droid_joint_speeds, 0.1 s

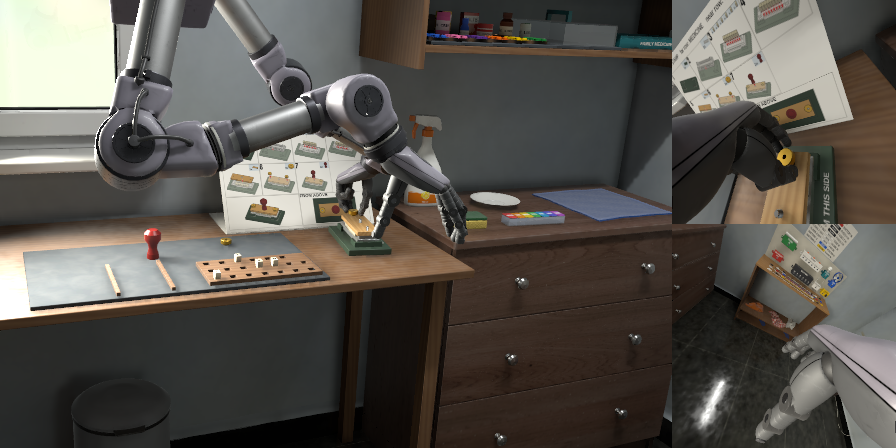R joints -19 28 129 16 -71 18, 386 -347 1072, 0 0 -100, 100 0 0, 96, tips 15 -12 123, 26 105 124, 5 106 125, -16 106 122, -40 102 103. L joints 31 9 30 -23 -83 131, 448 470 874, 1 0 -100, 64 -77 0, 27, tips 15 -26 124, 22 -68 125, 5 -68 125, -11 -40 66, -27 -38 59. Torso joints 668. Base. Camera 81 -1423 1413, 16 94 -29, 99 -15 6

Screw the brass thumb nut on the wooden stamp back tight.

[0.02, -0.02, -0.01, 0.00, -0.01, -0.01, 0.00, 0.000, 0.000, 0.000, 0.000, 0.000, 0.000, 0.000, 0.000, 0.000, 0.000, 0.000, 0.000, 0.000, 0.000, 0.000, 0.03, 0.00, -0.05, -0.01, 0.02, 0.01, 0.72, 0.000, 0.000, 0.000, 0.000, 0.000, 0.000, 0.000, 0.000, 0.000, 0.000, 0.000, 0.000, 0.000, 0.000, 0.000, 0.000, 0.000, 0.000, 0.00]
